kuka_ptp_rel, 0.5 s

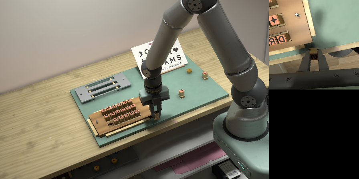R joints 37 20 -10 135 8 26 -136, 283 -258 60, 1 0 -100, -99 14 -1, 17. Torso joints 514. Base. Camera 726 836 1107, -25 -75 -61, -91 40 -12

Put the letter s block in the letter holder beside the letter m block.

PTP_REL {A1 -10.65, A2 3.31, A3 -6.92, A4 -14.85, A5 2.84, A6 12.91, A7 35.02}
GRIP(0.0)
